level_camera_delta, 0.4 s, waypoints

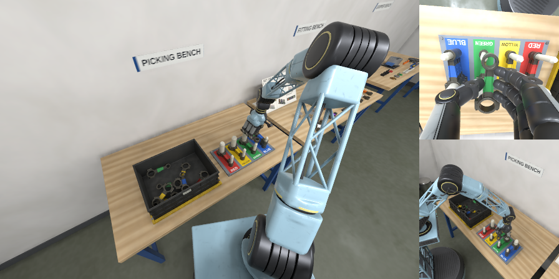R 278 718 714, -7 100 -3, -85 -7 -51, 16, tips 0 -21 176, 30 17 178, 0 18 178, -30 20 178. Base. Camera 1670, 0 74 68, 100 0 0

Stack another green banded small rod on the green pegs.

R507503505501500500485t500526488i500487495m500486495r500486495 B500500500
